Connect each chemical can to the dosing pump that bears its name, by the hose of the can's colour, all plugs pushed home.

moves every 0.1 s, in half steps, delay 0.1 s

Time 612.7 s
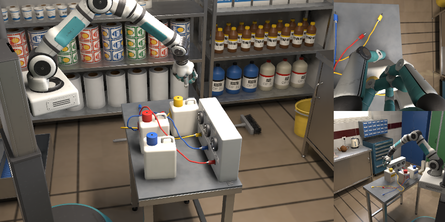C530 R525709686511590543572523434037t500473647i484504616m516522647r484522646l521508590e435597639

R489490611477462502500
R487492611477472502500
R482490610475480499500
R478488608469486496500
R477488598469492493500
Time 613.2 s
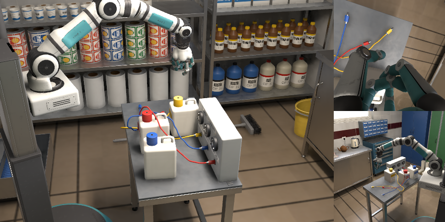C530 R522707716499597523588512455037t500473647i484504616m516522647r484522646l521508590e438609658

R480498581478496494500
R487504553487500495500
R494504522
hold
hold
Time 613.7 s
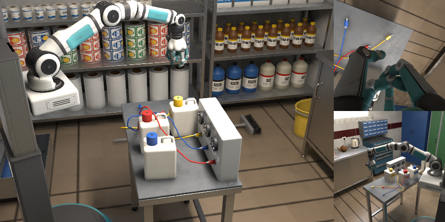C530 R518707735502600504590500457037t500473647i484504616m516522647r484522646l521508590e437621672

hold
hold
R500498497
R500498494
hold
hold
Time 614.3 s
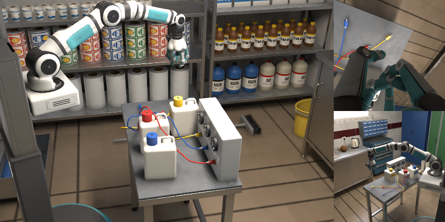C530 R518707734502600505590500457037t500473647i484504616m516522647r484522646l521508590e437621672

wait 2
R500502497
R500510497e503520503
R499522496e501532501
R497532497e501542501
R497540497e501548501
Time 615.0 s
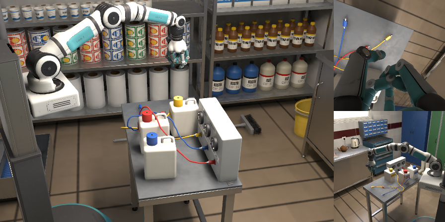C530 R518711734502600505590500457037t500473647i484504616m516522647r484522646l521508590e437626672

R500548497e503552503
R500550497e503552503
R499546496e503550503
R497542497e501548501
R497540497e501548501
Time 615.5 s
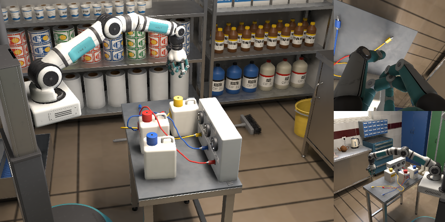C530 R518724734502600505590500457037t500473647i484504616m516522647r484522646l521508590e437638672

R500540497e501548501
R500540497e503548503
R499538496e501546501
R497538497e501546501
R497540497e501548501
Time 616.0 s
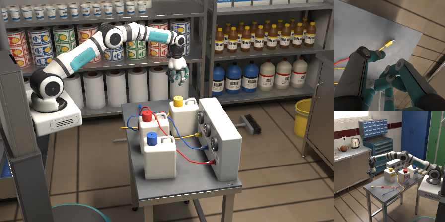C530 R518736734502600505590500457037t500473647i484504616m516522647r484522646l521508590e437650672

R500540497e501550501
R500542497e501550501
R500540497e501548501
R497540497e501546501
R497538497e501546501
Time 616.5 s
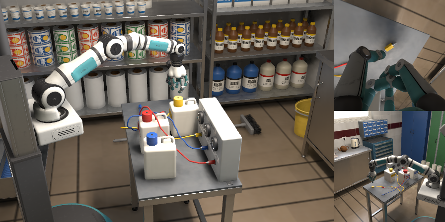C530 R519747734502600505590500457037t500473647i484504616m516522647r484522646l521508590e437662672

R499542499e501548501
R500538497e501548501
R500536497e501546501
R499528496e500542500
R497520497e500534500
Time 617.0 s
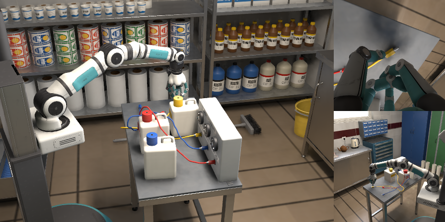C530 R518757734502600505590500457037t500473647i484504616m516522647r484522646l521508590e437671672

R499508499
hold
R500500497
hold
hold
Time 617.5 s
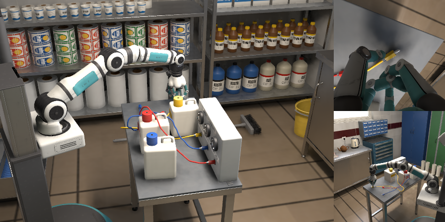C530 R518760734502600505590500457037t500473647i484504616m516522647r484522646l521508590e437675672

R497500497
R497510497
R497522497500498500500
R499528499
R499524499
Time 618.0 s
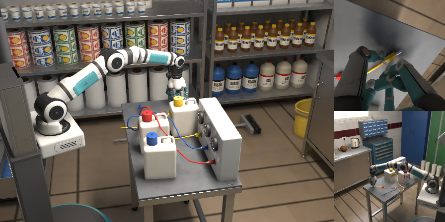C530 R518765734502600505591500458037t500473647i484504616m516522647r484522646l521508590e437676672

R499518499
R499512499
R500506497
hold
hold
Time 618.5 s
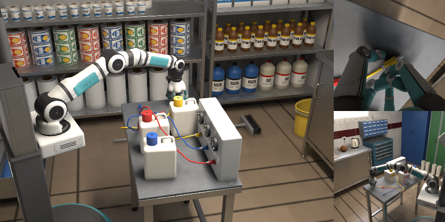C530 R518768734502600505591500457037t500473647i484504616m516522647r484522646l521508590e438678673

hold
Rt500513500m493491500r507491500
hold
Rm493491500r507491500
Rm493490498r506491499
Rt500504499m494490499r506490499
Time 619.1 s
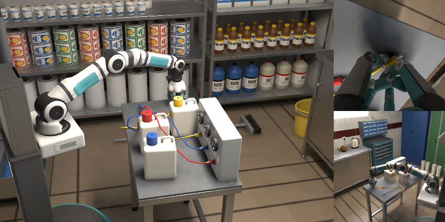C530 R518768734502600505590500457018t500484648i484504616m510514648r490514648l521508590e438678673

Rt500507497m494490499
Rt500512493m494489497r506490498
Rt500515490m492486494r507487495
Rt500515490
Rt500516490
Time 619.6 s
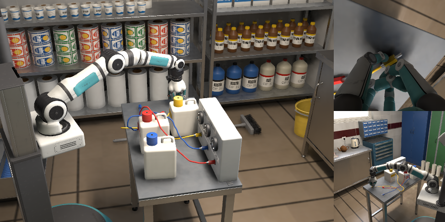C530 R519767734502600505590500457013t500484647i484504616m507511650r492511650l521508590e438677673

R496504498500500500500
hold
hold
R499488493504506502500
R499470487508514506500
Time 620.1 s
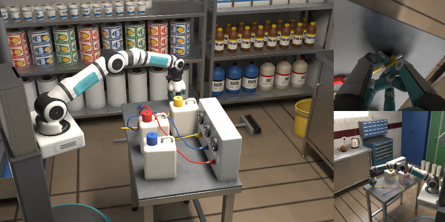C530 R518766734502600505590500456012t500486646i484504616m507512651r492512651l521508590e437676672

R499454479515526508500
R499452473520536509500
R498458472519536512500
R498468474517532512500
R499482484510520507500
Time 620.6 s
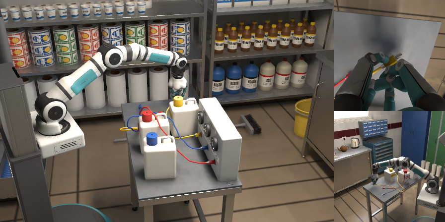C530 R518756729497598520573516434012t500486646i484504616m507512651r492512651l521508590e436666664

R499492493
hold
hold
R498476477507514504500
R496454457517532512500
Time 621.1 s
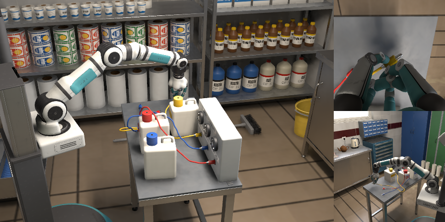C530 R518754727496597524568520429012t500487645i484504616m507512651r492513651l521508590e436663662

R496444449525548518500
R495450450530558524500
R496452452533564527500
R496450452532566528500
R495448450532564531500
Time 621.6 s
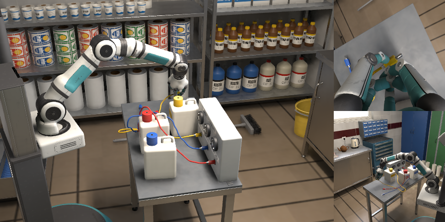C530 R517741716496587548523548415012t500486645i484504616m507512651r493513651l521508590e432652650

R492444447531564534500
R488444443531562534500
R486442442533560535500
R488444440534558534500
R491446440537558534500
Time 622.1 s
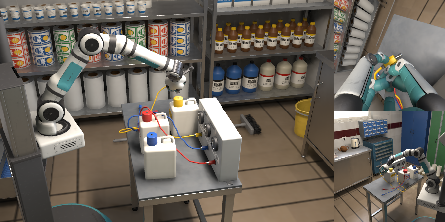C530 R515724701509567574454568444012t500487645i484504616m508512651r493513651l521508590e419638635

R492452439537556534500
R495458439538554535500
R495466439541552535500
R495470439546548537500
R495472439548544537500
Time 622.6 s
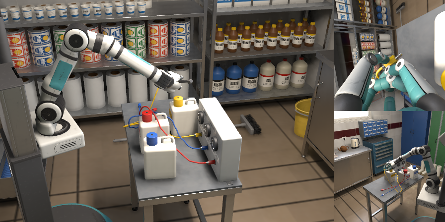C530 R514713685531543585417556502012t500487645i484504616m508512651r493513651l521508590e409631626

R496476438551542537500
R498478436553538536500
R498480436554534531500
R498486436550530527500
R499496441545526521500
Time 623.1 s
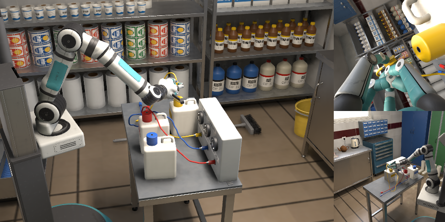C530 R514708669550517585414519547012t500487645i484504616m508512651r493513651l521508590e406630622

R499508455533520515500
R498518472521512508500
R498514486511506503500
R499504496
hold
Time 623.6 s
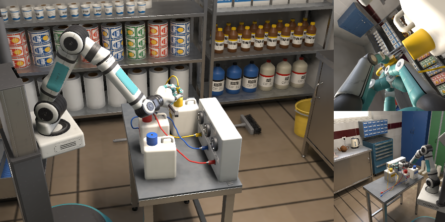C530 R515710660560504580420499560012t500487645i484504616m508512651r493513651l521508590e410632619

hold
hold
hold
R496498501
hold
hold
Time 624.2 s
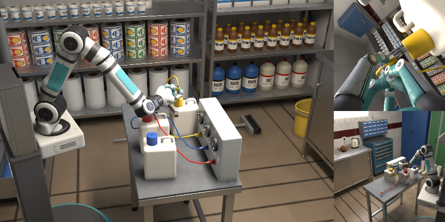C530 R515710661560504580420499560012t500487645i484504616m508512651r493513651l521508590e409632619

R500498500
hold
R499500499
R499502499500500503500
R501506499501500507500
R501508499503502509500
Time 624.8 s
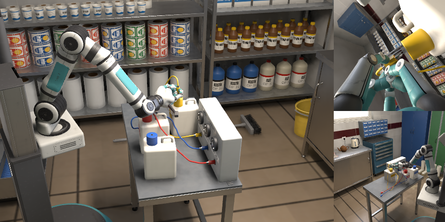C530 R515710661559505580420498560012t500487645i484504616m508512651r493513651l521508590e410632619

R500510500503502509500
R497510500500500506500
R499510499
R499510499
R499512499
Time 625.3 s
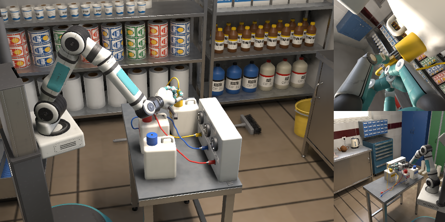C530 R515714661559508580420493560012t500487645i484504616m508512651r493513651l521508590e411632619

R496514498
R499516499
R497514500
R497506500
R497500500
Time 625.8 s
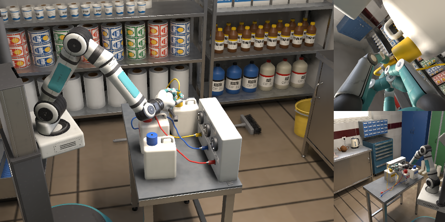C530 R515716661560507580420493560012t500486645i484504616m506512651r492512651l521508590e413633619

R499496501
hold
hold
hold
Rt500484499m507509501r493509501
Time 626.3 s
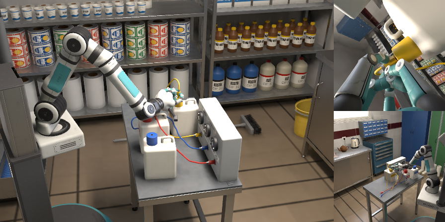C530 R515716661560508580420493560012t500487645i484504616m507512651r492513651l521508590e412633619

Rt500480502m508508501r492508501
Rt500480501m509508501r492508501
Rt500490498m508508500r492508500
Rt500506496m506508499r494507499
Rt500511496m503505498r497505498
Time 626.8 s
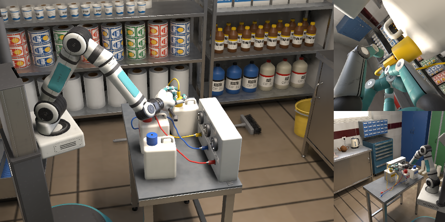C530 R515716661560508580420493560040t500467645i484504616m515520652r485520652l521508590e412633619

Rt500509499m500501497r500501497
Rt500500504m498497496r503497496
hold
hold
hold
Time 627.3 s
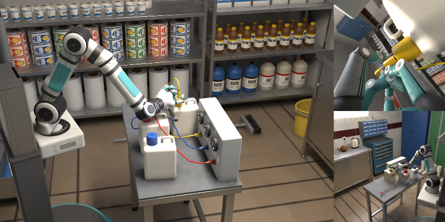C530 R515716661560508580420493560037t500474646i484504616m516521647r484521647l521508590e412633619

hold
R499492499486498500500
R499488499475496499500
R499484499469496499500
R499486499466496499500
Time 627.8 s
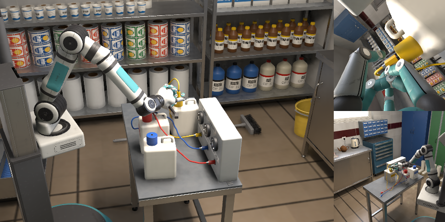C530 R515714661558520579419502559037t500474647i484504616m516521647r485521647l521508590e407631620

R499486499466496499500
R499488499467496500500
R500486500467496500500
R500486500467494500500
R500486500467494500500
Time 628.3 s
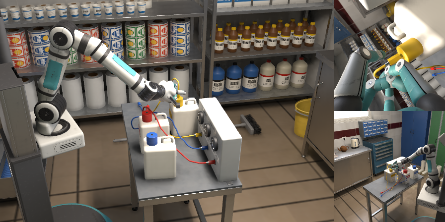C530 R515712661555543572417520551037t500474647i484504616m516521647r485521647l521508590e398627622

R501486499469496499500
R499492499480498499500
R499496499
hold
hold
Rt500510500r506492500
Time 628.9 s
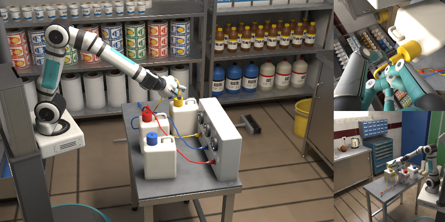C530 R516711660553553566416528546037t500474647i484504616m516521647r485521647l521508590e394626623

Rt500519499r510486495
Rt500520498r513482488
Rt500514497r513482486
Rr512483485
Rt500508496r512484484
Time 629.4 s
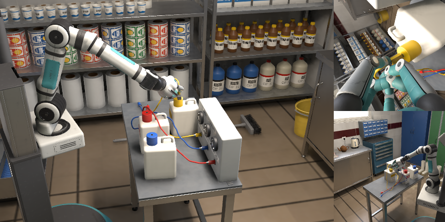C530 R516711661553553566416528546014t500491647i484504616m516521647r495508641l521508590e394626623

Rt500513493
Rt500520487r511486485
Rt500509495
Rt500505497r506490490
Rt500504497
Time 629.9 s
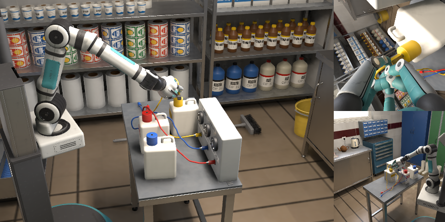C530 R516711660553553566416527546007t500492647i484504616m516521647r500501633l521508590e394626623

Rt500504497
Rt500505497
R499502499
R497508497
R497514497
R499516499
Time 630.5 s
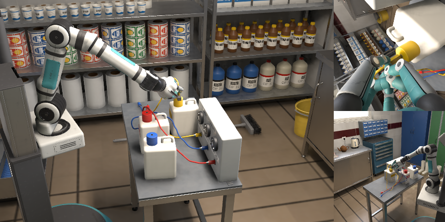C530 R515712660553553566416528546009t500490647i484503616m516521647r500498632l521508590e395626623

R497514500
R496512501
R494512503m500501500
R494512503m503503501
R496510504t500514489m506506503
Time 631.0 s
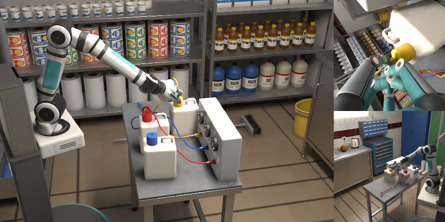C530 R515715660554553566416528546007t500490647i484503615m512518645r501498632l521508590e396627623

R496504504t500517488m511509505
R499490501t500520486m515512506
R500476500t500524483m518513507
R500480500t500517489m519514506
R497490500t500509494
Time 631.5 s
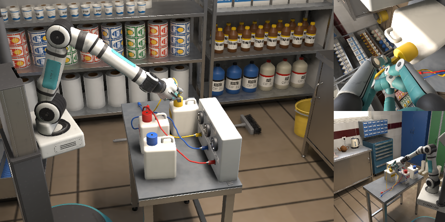C530 R516712660554553566416527546013t500494645i484504615m521526649r504499631l521508590e395626623

Rt500506496m507505501
Rt500505497m501501500
Rt500497499m497498499r504491499
Rt500480503m490493496r487515512
Rt500480503m487491494r487515512
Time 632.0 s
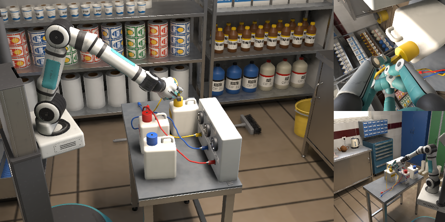C530 R515712660553553566416527546017t500489646i484503615m522526649r504497633l521508590e395626623

Rt500485501m489492495r489513509
Rt500496498r488516509
Rt500502497r486519511
Rt500504496r486520511
Rt500505496r487520510
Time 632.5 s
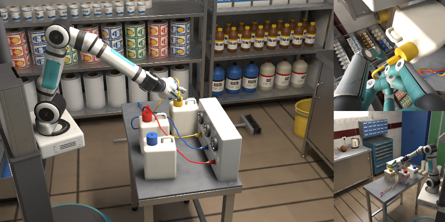C530 R515712660554553566416528546023t500474646i485504616m510518644r492510641l521508590e395626623

Rt500505496r487522509
Rt500504496r489523507
Rr490524506
Rr495514502
Rr503494497
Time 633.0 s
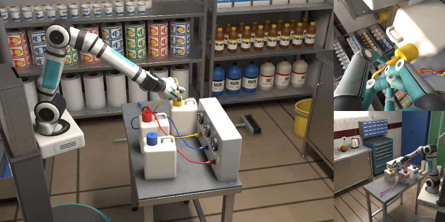C530 R515713661553553566416527546038t500480640i485504616m510517644r478535651l521508590e395626623

Rt500498501r506486496
Rt500492506r506486496
Rt500493506
R500498497
hold
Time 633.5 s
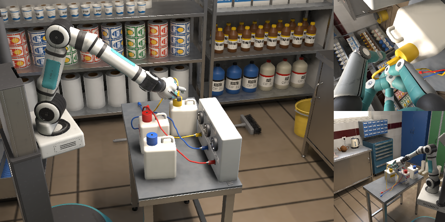C530 R515712660553553566416527546034t500474646i485504616m510518644r484522647l521508590e395626623

hold
hold
R494502503514510503500
R490508507528520507500
R491510508534524507500
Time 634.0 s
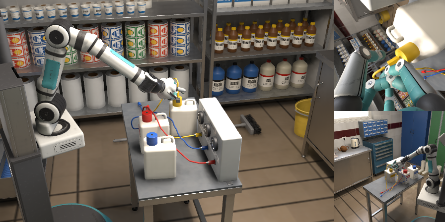C530 R515713661557548567419520555033t500473647i485504616m510517643r484522647l521508590e395626623

R494510508537524507500
R496508507534522507500
R498504504525518506500
R500500503514510503500
hold
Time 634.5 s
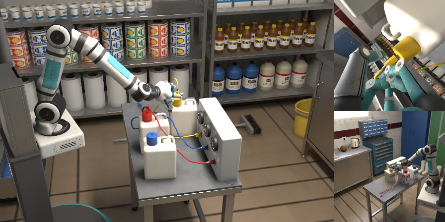C530 R514715663566535567429500571033t500473647i485504616m510517643r484522647l521508590e396627623

hold
R499498499
Rt500510500m494490500r506491500
Rt500515500m495490500r508489499
Rt500513500m495490500r508488498
Rm496489499r510486494
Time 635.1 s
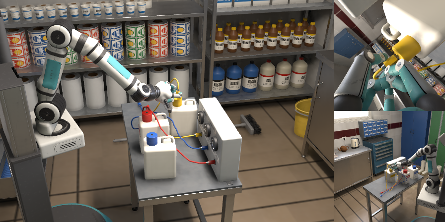C530 R514715663566534567429500571015t500484648i485504616m506512646r490513647l521508590e396627623

Rt500507498m498488498r510486492
Rt500512495m499487498r511485490
Rt500518491m499485497r512484489
Rt500525485m498485496r513484487
Rm498485494
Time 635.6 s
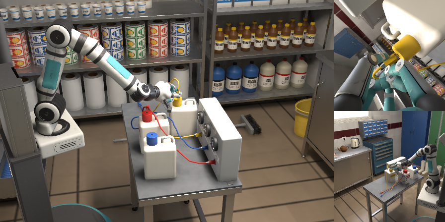C530 R514714663566534567429500570010t500483650i485504616m507509650r494509645l521508590e396626623

hold
hold
hold
hold
R499502496505490490500
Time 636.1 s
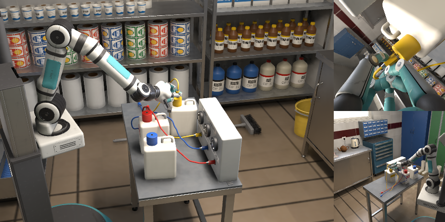C530 R514714663566534567429500570010t500484649i485504616m507510650r495509645l521508590e396626623

R496504496510482485500
R497510494509486489500
R499516496
R500520497
R500522497
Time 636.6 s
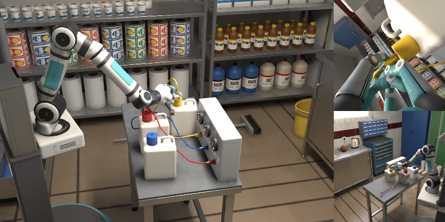C530 R513715662562525574423502564010t500484649i485504616m507509650r495509646l521508590e402628622

R500524497
R500524500
hold
hold
R500504500497500503500
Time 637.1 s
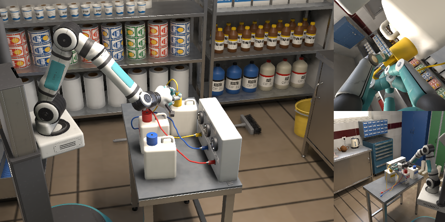C530 R513717662562525574423502564010t500484649i485504616m506510650r494509646l521508590e403629622

R499492499
R500492500
hold
hold
R499496499
Rt500495499m504504501r500499497
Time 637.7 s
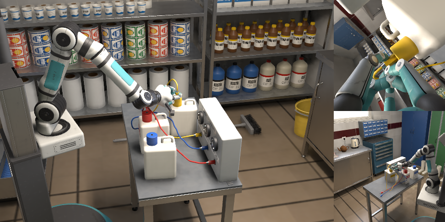C530 R513716662562527574423502564010t500483649i485504616m508509650r496509645l521508590e402628622

Rt500480501m506509501r492508500
Rt500479501m506510501r491508500
Rt500480500m505510500r490507500
Rt500495498m506510500r491510501
Rt500508497m504505499r495507502
Rt500514495m502502497r498504502
